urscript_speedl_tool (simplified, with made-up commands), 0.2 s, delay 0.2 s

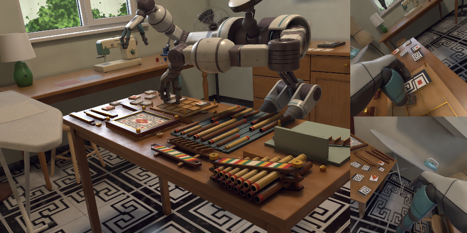R -258 203 2101, 0 100 0, -83 0 -56, 119, tips 21 -14 152, 30 130 154, 6 130 155. L -57 433 1608, 0 100 -1, 64 -1 -77, 57, tips 21 -19 153, 30 -98 154, 6 -96 155. Base. Camera 1265, -3 31 95, 99 10 0

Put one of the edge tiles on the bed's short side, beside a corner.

right: speedl(in_tool([0.000, 0.000, 0.000, 0.00, 0.00, 0.00]), a=5)
right: rq_move(0)
right: set_thumb([0.000, 0.000, 0.000])
right: set_index([0.000, 0.000, 0.000])
right: set_middle([0.000, 0.000, 0.000])
left: speedl(in_tool([0.032, -0.042, -0.091, 0.00, 0.01, -0.56]), a=5)
left: rq_move(131)
left: set_thumb([0.000, 0.000, 0.000])
left: set_index([-0.002, 0.005, 0.000])
left: set_middle([0.000, 0.000, 0.000])
set_base([0.000, 0.000, 0.00])
